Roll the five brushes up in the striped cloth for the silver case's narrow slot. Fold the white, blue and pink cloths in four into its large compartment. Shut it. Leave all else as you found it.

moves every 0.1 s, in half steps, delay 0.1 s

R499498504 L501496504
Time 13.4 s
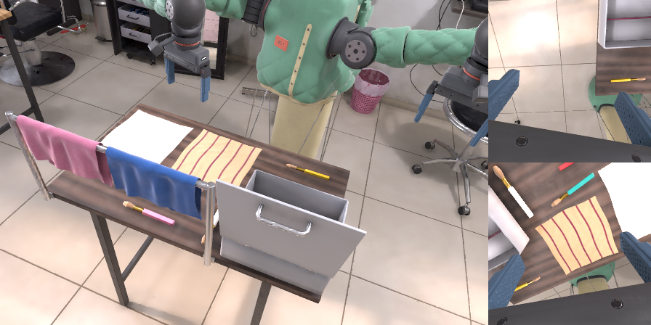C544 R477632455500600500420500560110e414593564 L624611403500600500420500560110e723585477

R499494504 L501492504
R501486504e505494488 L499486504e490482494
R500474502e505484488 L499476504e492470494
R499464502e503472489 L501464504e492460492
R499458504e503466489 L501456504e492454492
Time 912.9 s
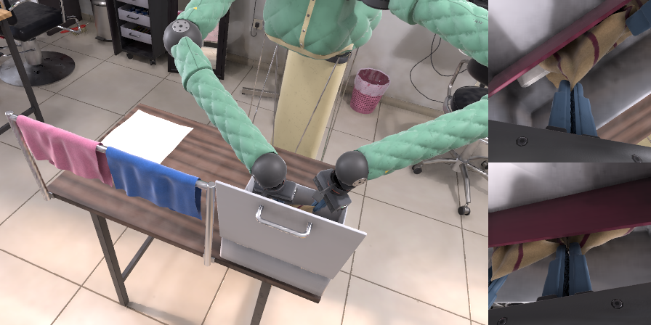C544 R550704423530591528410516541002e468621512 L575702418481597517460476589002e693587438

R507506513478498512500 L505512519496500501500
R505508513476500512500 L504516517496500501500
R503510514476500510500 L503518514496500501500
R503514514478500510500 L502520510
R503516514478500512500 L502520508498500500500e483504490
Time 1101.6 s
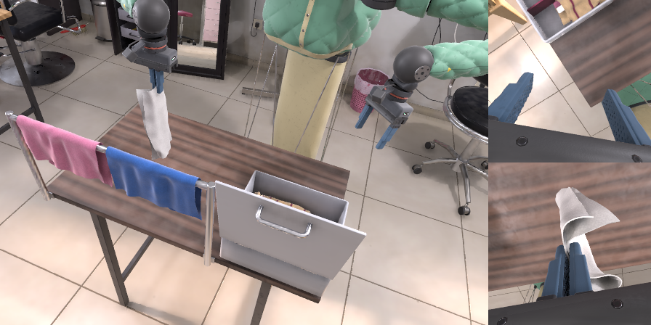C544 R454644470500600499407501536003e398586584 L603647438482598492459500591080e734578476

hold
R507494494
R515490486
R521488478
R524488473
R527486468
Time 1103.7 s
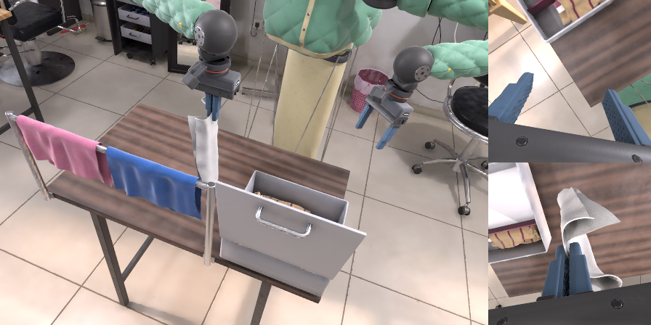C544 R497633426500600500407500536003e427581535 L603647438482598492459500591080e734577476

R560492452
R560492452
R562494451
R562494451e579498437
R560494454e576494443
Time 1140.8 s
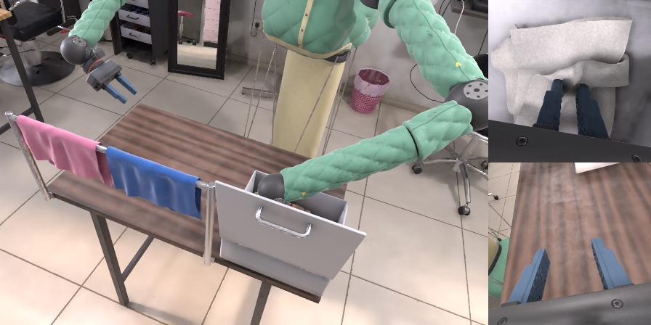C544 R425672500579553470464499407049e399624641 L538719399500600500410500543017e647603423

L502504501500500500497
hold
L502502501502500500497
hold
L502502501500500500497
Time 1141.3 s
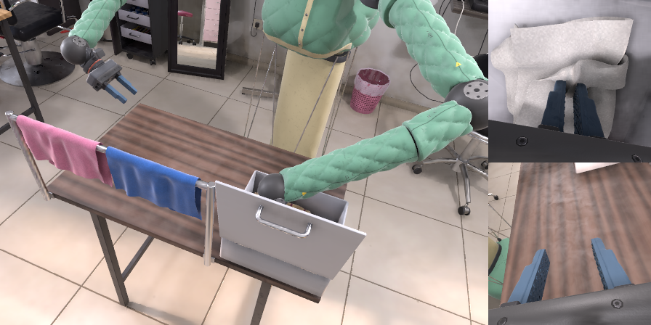C544 R425672500579553470464499407049e399624641 L538719399500600500410500543011e647603423

hold
L505502503500500500497
hold
L502502501
hold
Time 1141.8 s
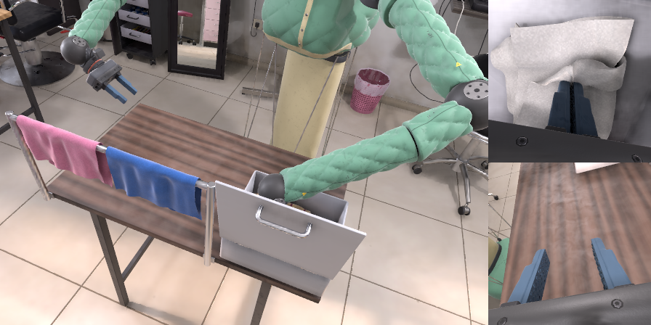C544 R425672500579553470464499407049e399624641 L538719399500600500410500543002e647603423

hold
hold
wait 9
L502494501
L502484501
L502474500
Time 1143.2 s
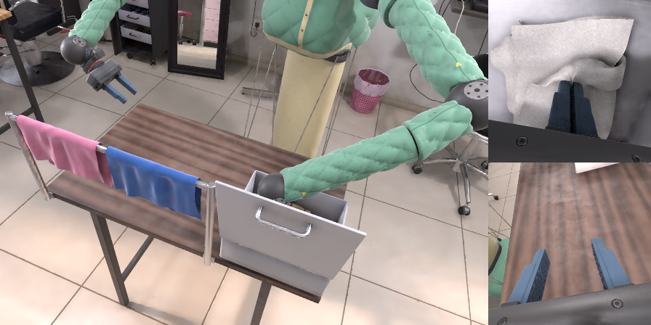C544 R425672500579553470464500407049e399624641 L538719399500600500410500543002e647603423

L502466500
L502462500e491486496
L502458500
L502454500
L502454500
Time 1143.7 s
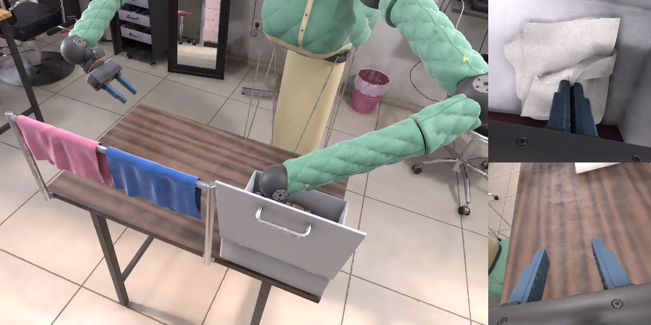C544 R425672500579553470464499407049e399624642 L538711399500600500410500543002e649598423

L501446498
L500442500
L500440502e495480497
L500436500500502500500e497472497
L502430500500506500500
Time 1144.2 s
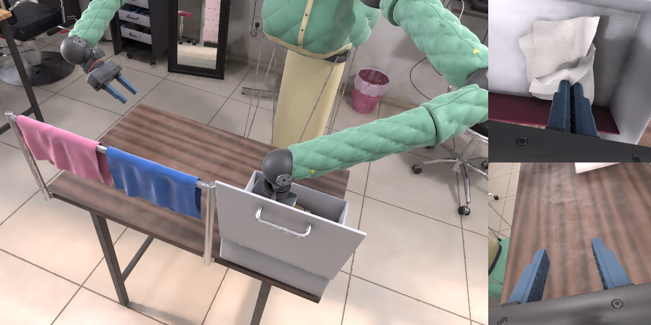C544 R425672500579553470464500407049e399624641 L538697398500600500410500543002e653593423

L502428501500510500500
L502424501500514500500
L502424501500516500500
L502422500500516498500e495470497
Re499502482 L500422502500516498500e493470498
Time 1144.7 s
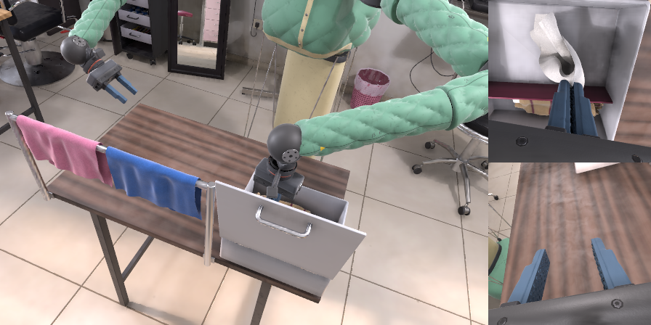C544 R425672500579553470464499407049e399624641 L538677398499600500415500553002e657586423

L500420502500516500500e493472498
L502422501502514500500
L505424503502516500500
L502422501500516500500
L502424501500514500500
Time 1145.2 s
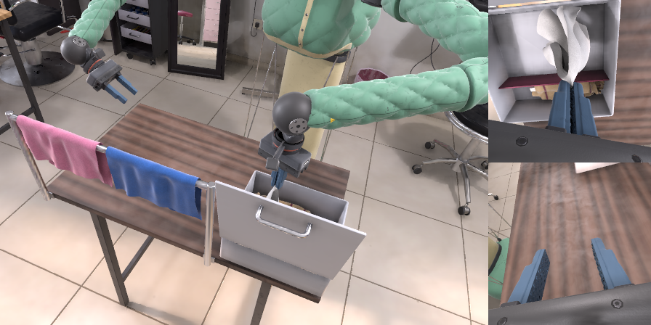C544 R425672500579553470464499407049e399623641 L538656398500600500424500564002e660577424

L502424501500514500500e489472499
L503424503500516500500
L501426504500516500500
L501426504500516500500
L501426504500518500500
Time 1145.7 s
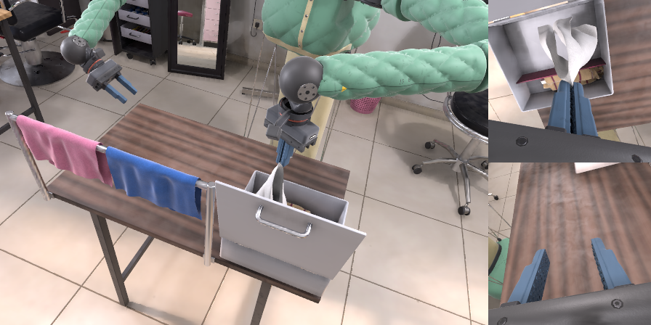C544 R425672500579553470464499407049e399624641 L538639399500600500432500573002e662570425

L500422508500520500500e485472498
L498420515500522500500
L491414523500524500500
L489416530500524498500
L484416535500524498500e470470495
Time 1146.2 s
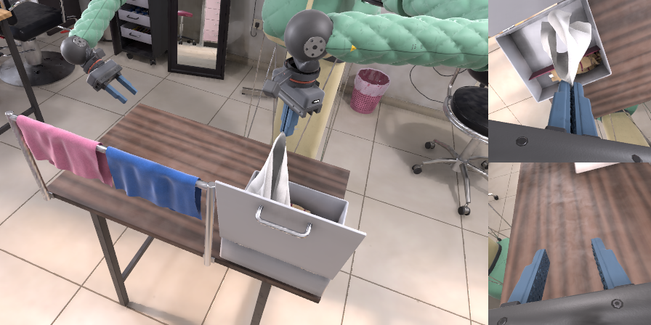C544 R425672500579553470464500407049e399623641 L537617402500600500449500586002e662563426

L483420539500524500500e468468496
L482432542500524500500e468474496
L483448539502522500500e466482494
L489468528500516500500
L497488511500506500500
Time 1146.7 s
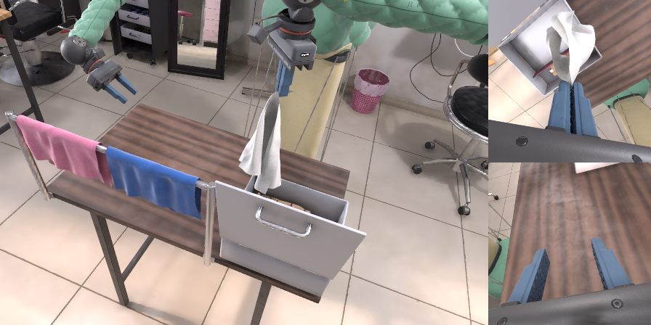C544 R425672500579553470464500407049e399623641 L531599412500600500468500595002e658556425

hold
hold
L504498501
hold
hold
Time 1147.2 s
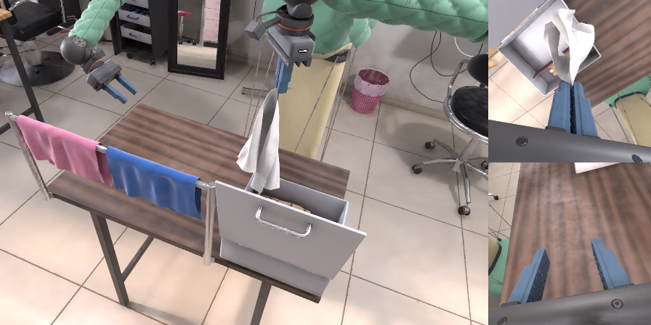C544 R425672500579553470464500407049e399623641 L531599412500600500469500595002e657555425

hold
L504496501
hold
hold
hold
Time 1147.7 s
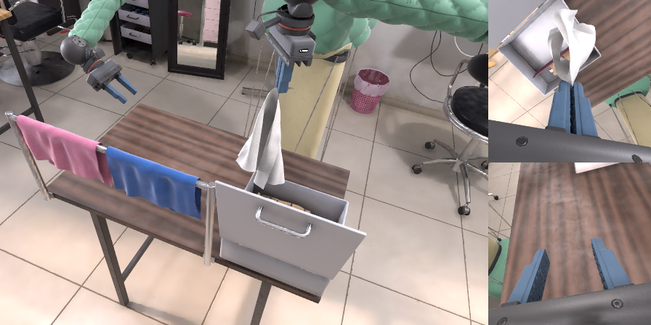C544 R425672500579553470464500407049e399623641 L531599412500600500469500595002e658555425

hold
hold
hold
L493494520500510500500
L481490538500518500500
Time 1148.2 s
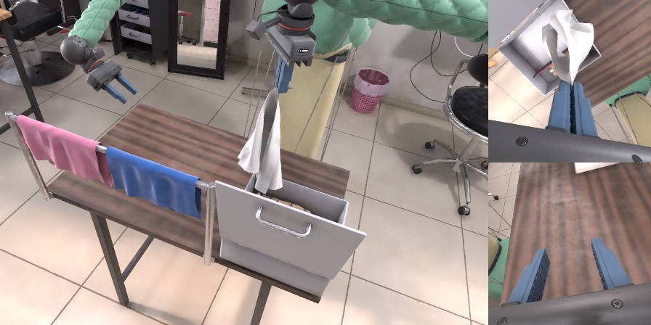C544 R425672500579553470464500407049e399623641 L531599412500600500469500595002e658555425

L471490549500522500500
L468494552500520500500
L462498555500520500500e448494491
L459498558500520502500e444492492
L454496563500520502500e438494491
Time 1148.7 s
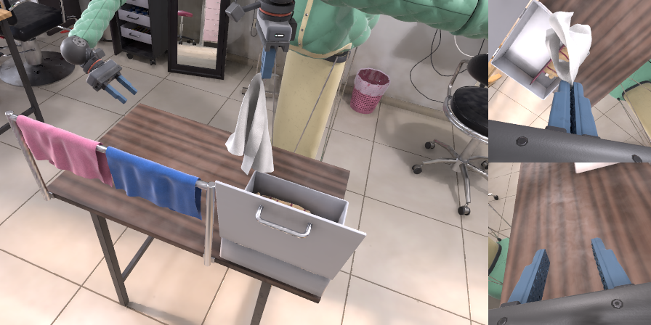C544 R425672500579553470464500407049e399623641 L522598425500600500488500599002e650554424

L453496566500520500500e432496491
L451498566500520500500e428496492
L450498564500520500500e428494494
L452498562502520501500
L456496561502518501500
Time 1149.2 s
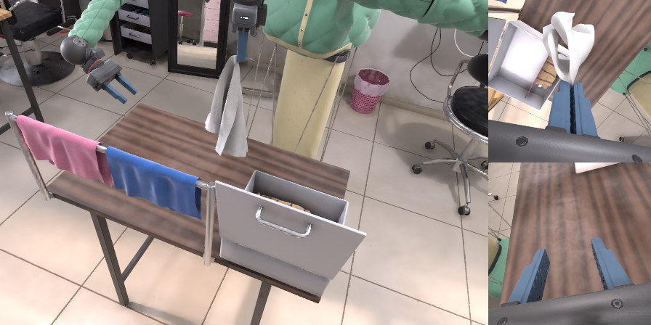C544 R425672500579553470464500407049e399623641 L509598442500600500506500600002e635551422

L459498558500516500500
L461500556500514500500
L463504551500512502500e436498502
L465508548500510502500
L466510546500508500500
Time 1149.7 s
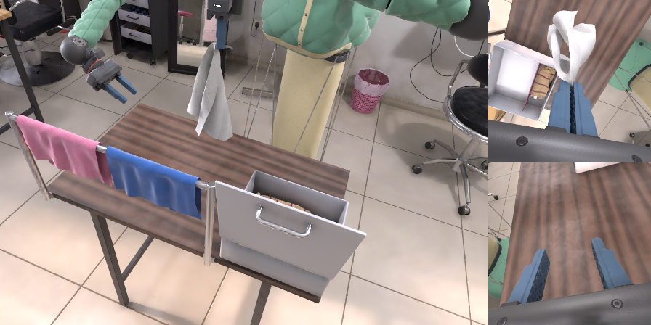C544 R425672500579553470464500407049e399623641 L497599456500600500520500598002e620550422

L468512545500508500500
L471514540500508502500
L473516540500508502500
L476516537500508500500e448508505
L476516535500506500500e450504507
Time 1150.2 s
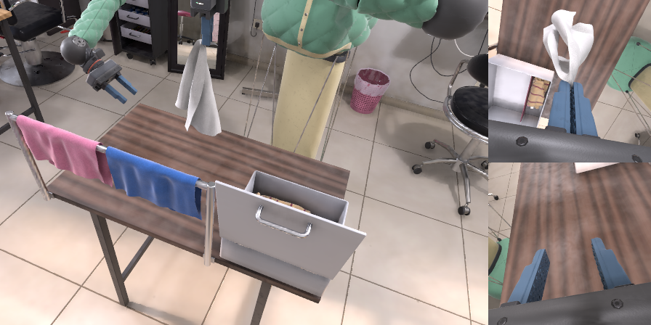C544 R425672500579553470464500407049e399623641 L489603466500600500526500597002e608550423

L477514533500506500500
L481514530500506502500
L482512527500506502500
L485512522500504500500
L487510520500504500500
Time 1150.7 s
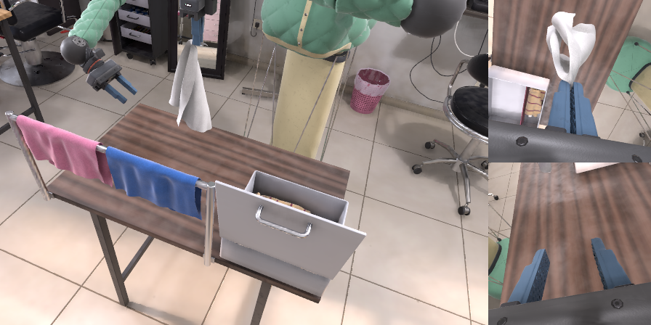C544 R425672500579553470464499407049e399623641 L482607474500600500531500595002e598551424

L487510520500504500500
L488510519500504502500
L492508517
L493506514500502500500
L495502512500504500500
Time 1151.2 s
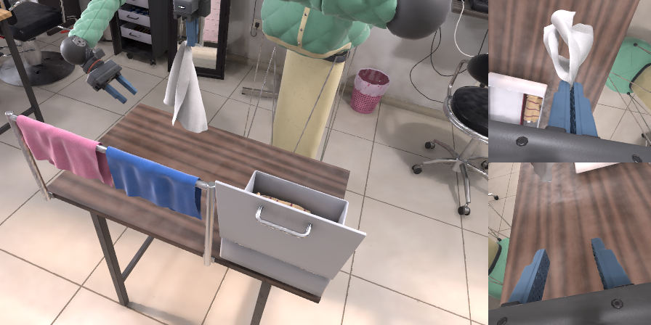C544 R425672500579553470464500407049e399623641 L478611479500600500534500594002e593553425

L498500507
L502498501
hold
hold
hold
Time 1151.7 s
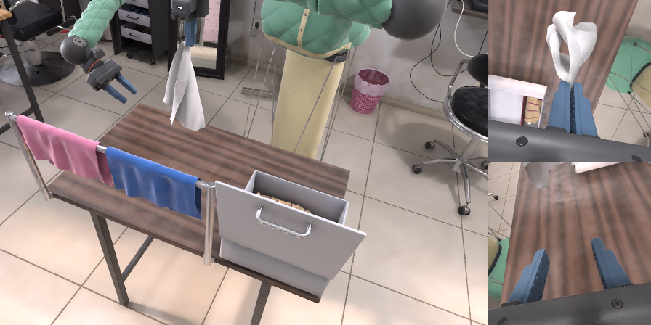C544 R425672500579553470464499407049e399623641 L477612481500600500535500593002e591553425

hold
hold
hold
hold
hold
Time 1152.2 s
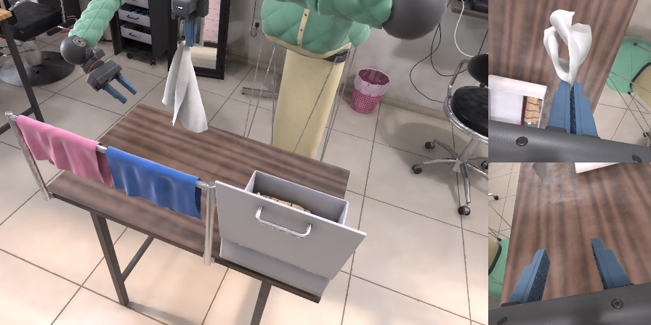C544 R425672500579553470464499407049e399623641 L477612481500600500535500594002e591553425

hold
hold
hold
hold
hold
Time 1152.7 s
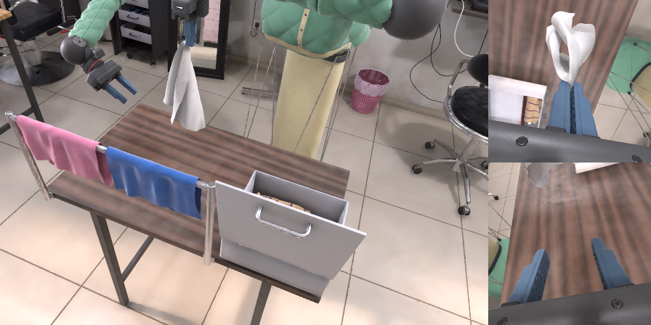C544 R425672500579553470464499407049e399623641 L477612481500600500535500594002e591553425

hold
hold
hold
hold
hold
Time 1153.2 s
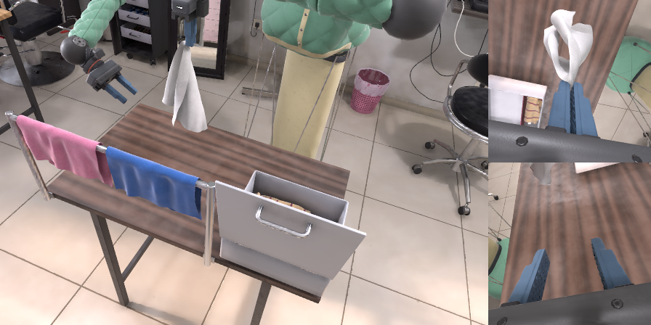C544 R425672500579553470464499407049e399623641 L477612481500600500535500594002e591553425

hold
hold
hold
hold
hold
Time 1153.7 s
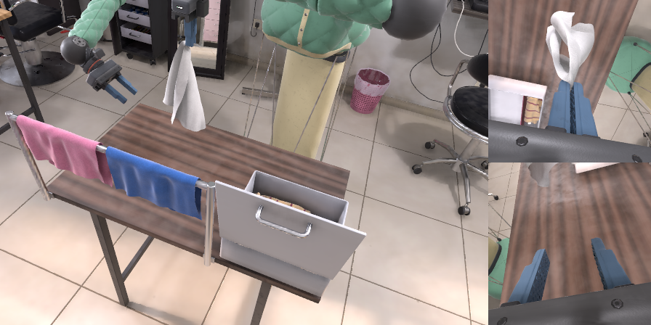C544 R425672500579553470464499407049e399623641 L477612481500600500535500594002e591553425

hold
hold
hold
hold
hold
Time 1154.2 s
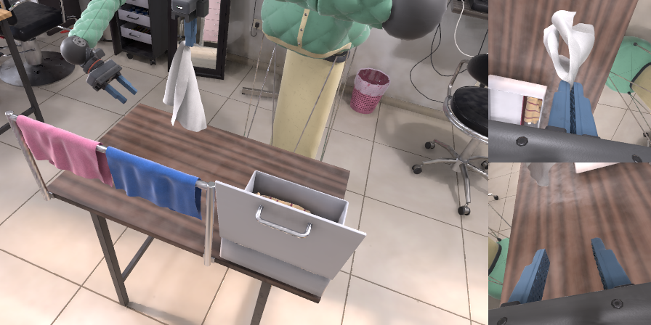C544 R425672500579553470464499407049e399623641 L477612481500600500535500594002e591553425

hold
hold
hold
hold
hold
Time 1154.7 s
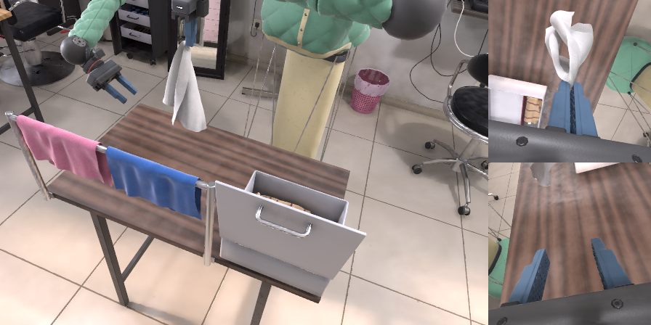C544 R425672500579553470464499407049e399623641 L477612481500600500535500594002e591553425

hold
hold
hold
hold
hold
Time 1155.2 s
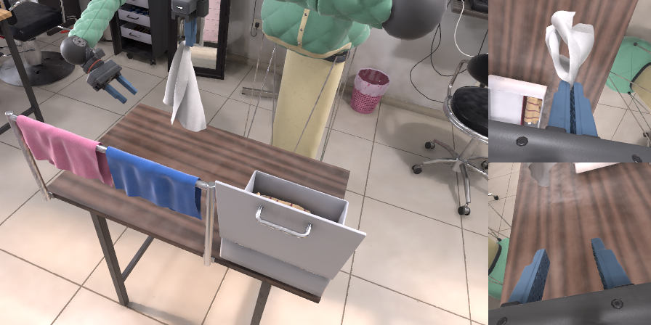C544 R425672500579553470464499407049e399623641 L477612481500600500535500594002e591553425

hold
hold
hold
R520500474499500496500
R537502449498500492500
R546502437496500491500e509536430
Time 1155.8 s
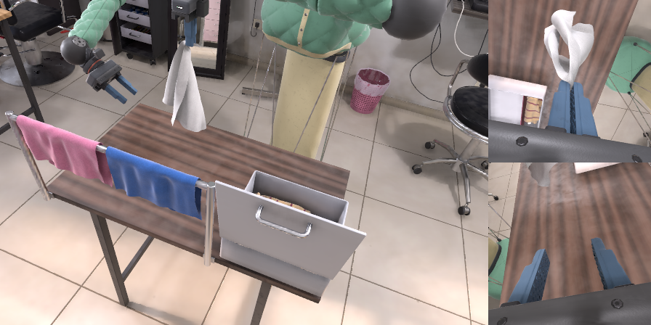C544 R425672500579553469464500407049e399624640 L477612481500600500535500594002e591553425

R539500444496500493500e508530436
R526498466e505518455
R512498491500500498500
hold
hold
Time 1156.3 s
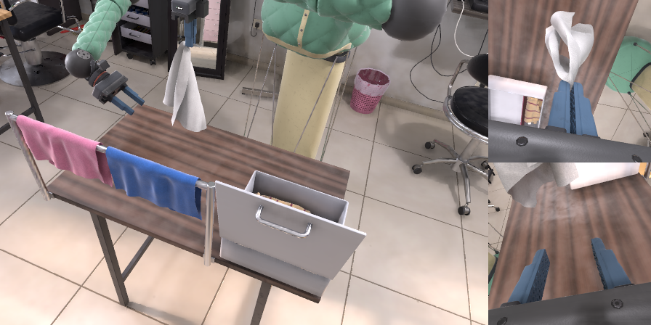C544 R433673487582547469465500406049e400629630 L477612480500600500535500593002e591553425

hold
hold
R503498497
R505496497
hold
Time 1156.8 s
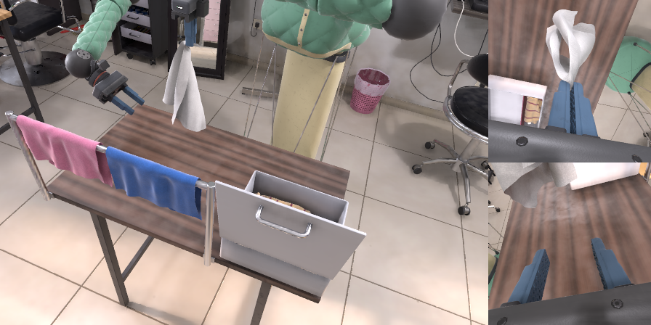C544 R433673487583547469465500406049e400629630 L477612480500600500535500594002e591553425

R504496499
hold
hold
hold
hold
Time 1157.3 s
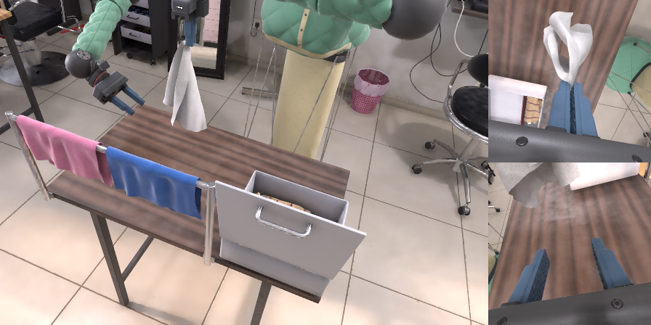C544 R434673487583547469465500406049e400629630 L477612481500600500535500593002e591553425

hold
hold
hold
hold
hold
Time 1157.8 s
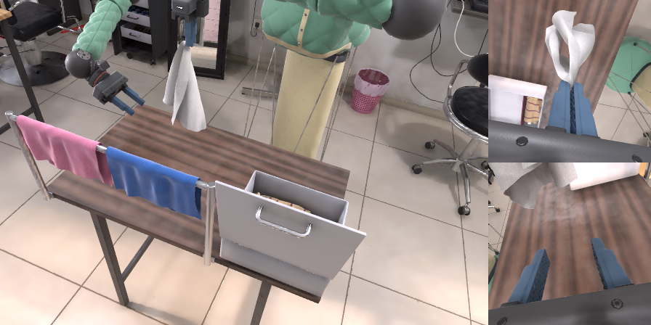C544 R434673487583547469465500406049e400629629 L477612480500600500535500594002e591553425

hold
hold
hold
hold
hold
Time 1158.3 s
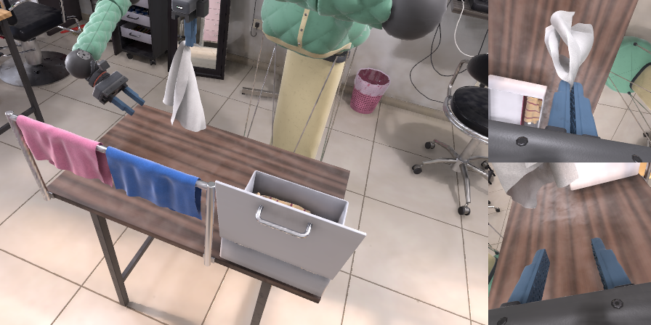C544 R434673487583547469465500406049e400629630 L477612481500600500535500594002e591553425

hold
hold
L502496501500498500500
R504494501 L504498501500496500500
R504492499500500498500 L504498501500492500500
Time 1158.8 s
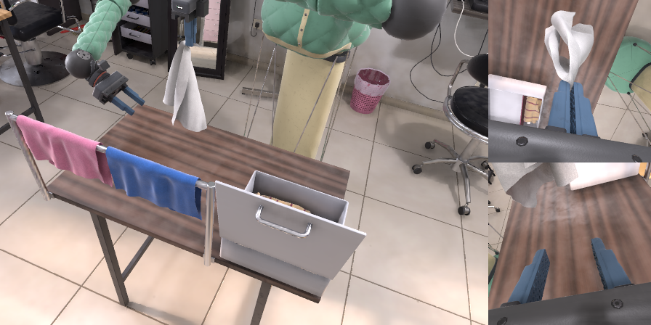C544 R434673487583547469465500406049e400629630 L477612481500600500535500594002e591553425

R501492498497500497500 L504498501500488500500
R501492498 L505498503500486500500
R503490497499500496500 L505498503500484500500e492498502
R503488497499500496500 L505498503500480500500
R503488497499500494500 L507498502498478500500
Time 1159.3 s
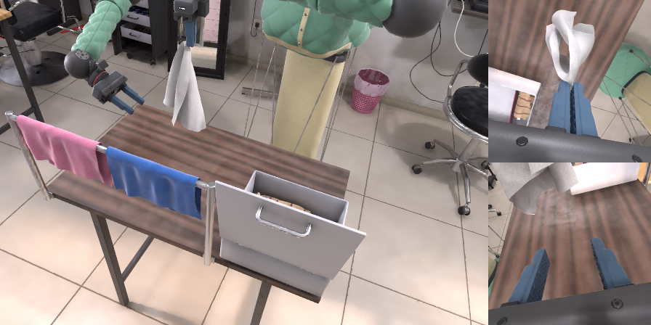C544 R434672486584544468465500406049e401630629 L477612481500600500524500597002e591552425

R503488497497500495500 L507500502500476500500
R505488495497500495500 L507498502500472500500
R505488495499500494500 L507498502500472500500
R507488494499500494500 L505498503500472500500
R507488494498500492500 L505498505500472500500
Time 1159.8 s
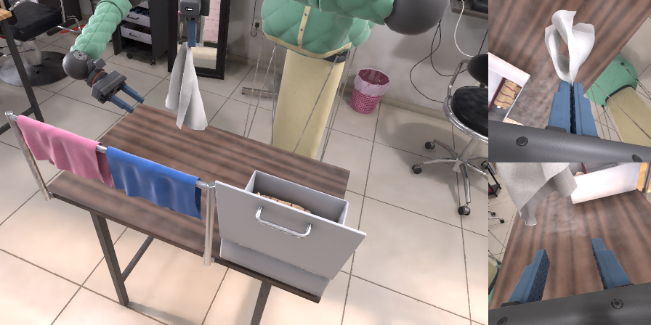C544 R434669485586539467465500406049e401631628 L478612481500600500499500600002e591551426

R507488494496500493500 L505498505500472502500
R507488494497500495500 L507498502500472502500e495496503
R507486494497500495500 L507498502500472500500
R507486494499500494500 L507498502500472500500
R507488494499500494500 L505500503500472500500
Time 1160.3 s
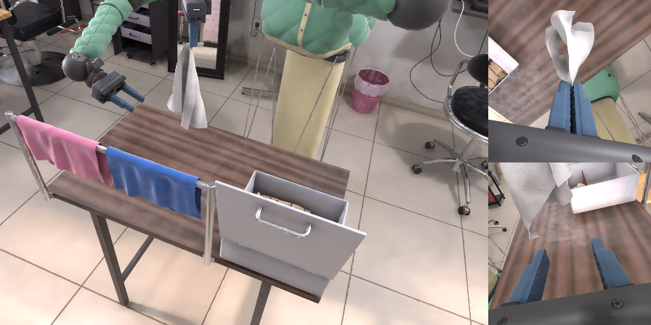C544 R435667483588533466465499406049e402634627 L478612482500600500473500596002e592549426

R508490492498500492500 L505500503500472500500
R509490494496500493500 L505498503500472500500
R509488494497500495500 L507498502500472500500
R511488493499500494500 L507498504500472500500
R513488493499500494500 L507498504500472500500
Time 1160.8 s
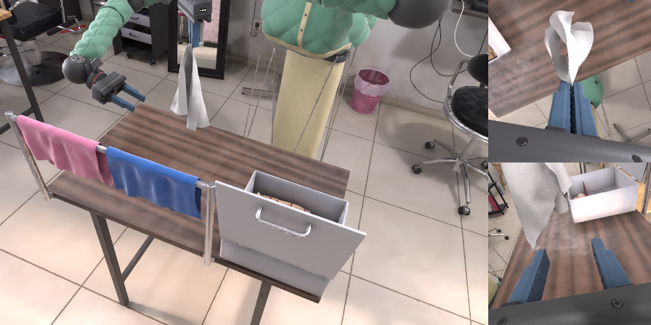C544 R437665481590527466465499406049e403636626 L479613483500600500449500586002e592548426

R513488493497500495500e505508478 L505498503500472502500
R513488493496500493500 L505498503500472502500
R514490490498500492500 L507500502500472500500
R516490490499500494500 L507500502500472500500e491496504
R516488490497500495500 L505498503500472500500
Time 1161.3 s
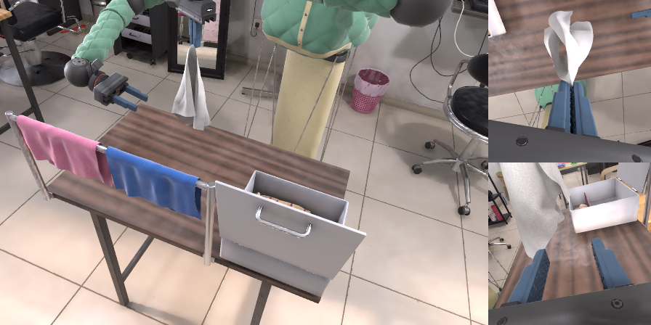C544 R439663479592520466465500406049e404638624 L480614483500600500429500570002e592547426

R516488492497500495500 L505496505500472500500
R516490492499502494500 L505498505500474500500
R516490492499502494500 L507498502500478500500
R516492492499500494500 L507498502500480500500
R515492492 L505498503500480500500
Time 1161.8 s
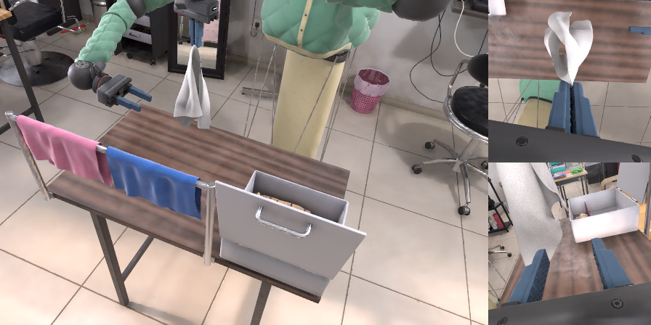C544 R443661476592514465464500407049e405640622 L480614484500600500414500552002e592545427

R513492493497500497500 L505498503500482500500
R513492495497500497500 L505498503500486500500
R512494497499500496500e505506480 L504498501500488502500
R509494496 L504498501500488502500
R507494496 L504498501500490500500
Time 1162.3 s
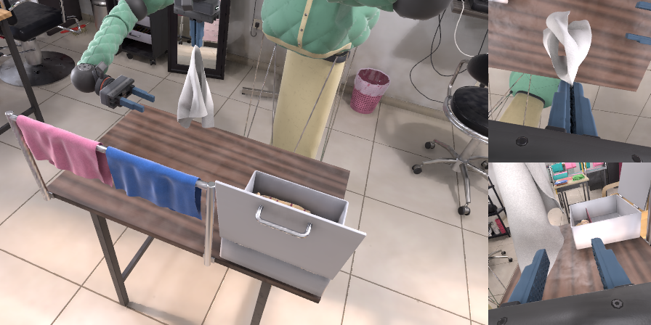C544 R445660475593511465465500406049e406642620 L481614484500600500408500540002e593544427

R508496498500500498500e512522482 L504498501500494500500
Re513522484
hold
hold
hold
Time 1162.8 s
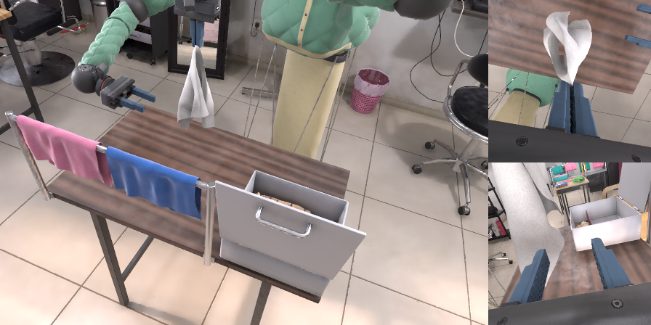C544 R446659474593510465465500406049e407644620 L481614484500600500407500536002e593544427

hold
hold
hold
hold
hold
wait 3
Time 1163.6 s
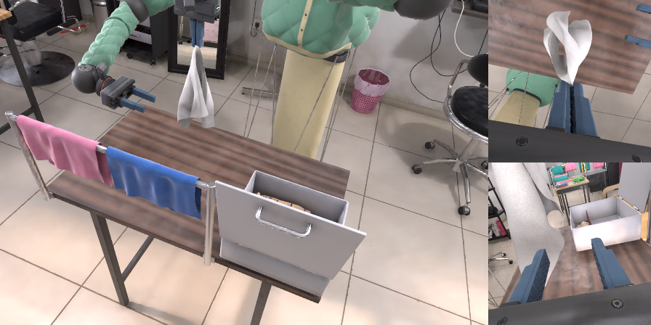C544 R446659474593510465465500406049e407644620 L481614484500600500407500536002e593544427

hold
hold
R503496503
hold
hold
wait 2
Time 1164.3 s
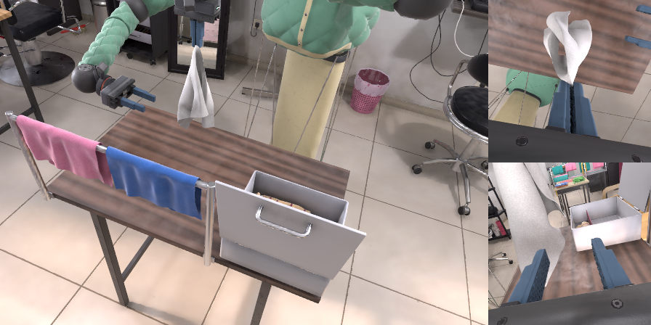C544 R446659474593510465465500407049e407644620 L481614484500600500407500536002e593544427

hold
R517500496500500502497
R533502492
R547504488
R552504487500500500497
R552504487e510516475
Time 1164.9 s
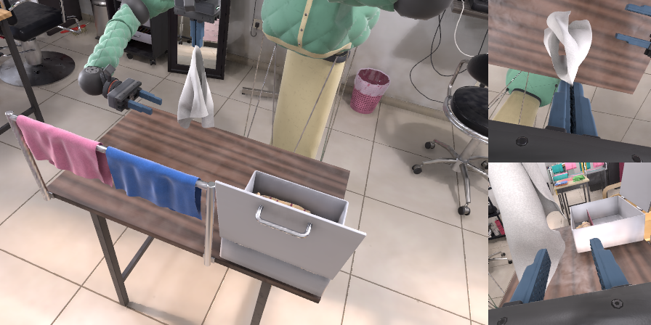C544 R453660472593510465465500406043e408646619 L481614484500600500407500536002e593544427

R548504488500500500497e508512475
R541502490e509512477
R531502494500500500497e509512479
R518502497e508508483
R508498500500500500497
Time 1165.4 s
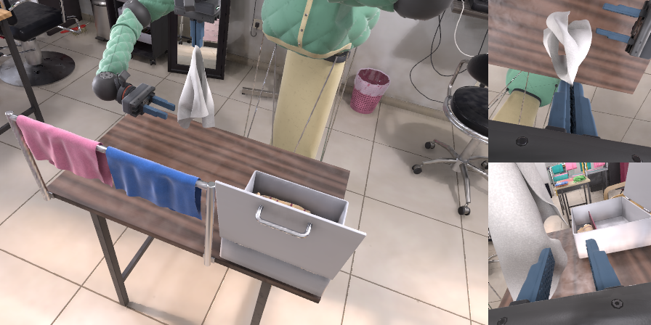C544 R462662470593510465465500406037e410648616 L481614484500600500407500536002e593544427

hold
R504498501498500500497
hold
hold
R502496500
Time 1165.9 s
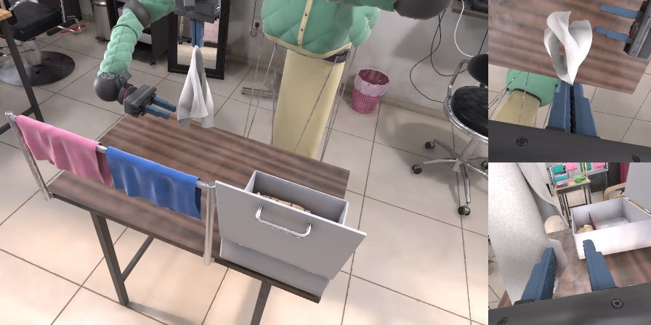C544 R463662470593510465465499406031e410649616 L481614484500600500407500536002e593544427

hold
R502496500500500500497
R501492498500496500500
R502488493500490502497
R505484488500484502500
R511484485500480500497
